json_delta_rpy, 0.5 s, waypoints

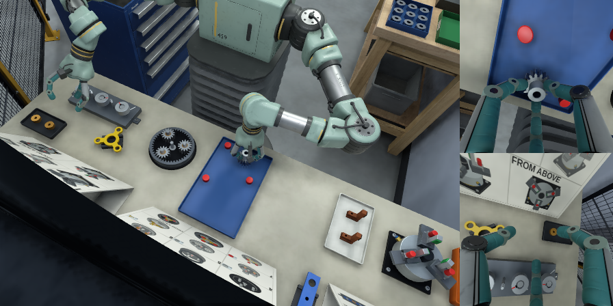R 523 -368 162, 56 -18 -81, -27 -96 3, 77, tips 0 -46 146, 40 23 146, -40 23 147. L 363 192 43, 0 0 -100, 81 -59 0, 31, tips 0 22 147, 21 -12 146, -21 -13 146. Base. Camera 886 322 896, -50 -18 -85, -44 89 7

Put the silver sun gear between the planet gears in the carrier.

{"right": {"position": {"x": 0.0, "y": -0.1, "z": 0.0}, "rotation": {"roll": 0.1, "pitch": 0.0, "yaw": 0.0}, "thumb": {"thumb_x": 0.0, "thumb_y": -0.3, "thumb_z": -0.3}, "index": {"index_x": 0.3, "index_y": 0.1, "index_z": 0.0}, "middle": {"middle_x": 0.2, "middle_y": 0.6, "middle_z": 0.1}}, "left": {"position": {"x": -0.1, "y": 0.1, "z": 0.1}, "grip": 0.15, "thumb": {"thumb_x": 0.0, "thumb_y": -3.9, "thumb_z": -1.3}, "index": {"index_x": -7.1, "index_y": 4.7, "index_z": -1.9}, "middle": {"middle_x": 10.0, "middle_y": 6.1, "middle_z": -1.7}}}
